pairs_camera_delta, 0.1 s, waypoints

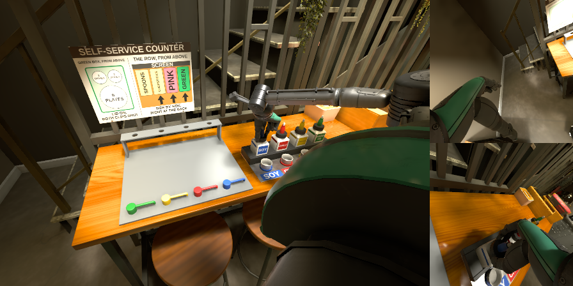R 183 -29 730, 0 80 60, 62 -47 63, 37, tips 15 18 124, 24 69 125, 7 71 126, -10 43 56, -22 41 51. L -492 60 -112, -1 81 59, 71 42 -57, 96, tips 15 12 123, 21 -106 124, 4 -106 125, -13 -107 122, -28 -104 102. Base. Head -45 36. Camera 523, 1 -80 -59

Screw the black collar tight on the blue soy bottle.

R: position x=+0 y=+1 z=-1 rotation rx=-0.6 ry=-26.7 rz=-20.3 grip=+10 thumb thumb_x=+1 thumb_y=-5 thumb_z=+0 index index_x=+0 index_y=+8 index_z=+0 middle middle_x=+0 middle_y=+6 middle_z=+0 ring ring_x=+0 ring_y=-1 ring_z=+2 little little_x=+0 little_y=-1 little_z=+1 | L: position x=+0 y=+1 z=+0 rotation rx=+0.1 ry=-0.1 rz=+0.0 | base forward=+0 left=+0 turn_left=+0.0 | head pan=+0.2 tilt=-0.1
